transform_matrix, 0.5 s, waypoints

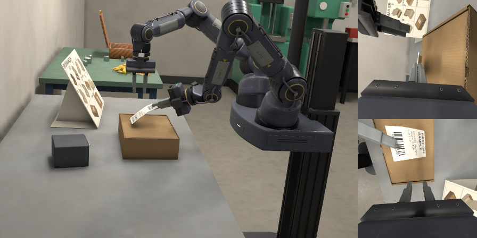R 568 -40 991, -1 0 -100, 100 4 -1, 28. L 509 67 960, 85 -36 -38, -42 -3 -91, 0. Base. Camera 661 1673 1392, -14 -95 -28, -99 13 8
right matrix: -0.040 0.999 -0.006 0.568 0.999 0.040 0.001 -0.040 0.002 -0.006 -1.000 0.991; gripper: 0.028
left matrix: -0.317 -0.421 0.850 0.509 -0.932 -0.026 -0.361 0.067 0.174 -0.907 -0.384 0.960; gripper: 0.000
base: 0.000 0.000 0.000

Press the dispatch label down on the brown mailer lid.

right matrix: -0.058 0.998 -0.008 0.574 0.998 0.058 0.001 0.047 0.001 -0.007 -1.000 0.956
left matrix: -0.317 -0.421 0.850 0.504 -0.932 -0.027 -0.361 0.068 0.175 -0.906 -0.384 0.929
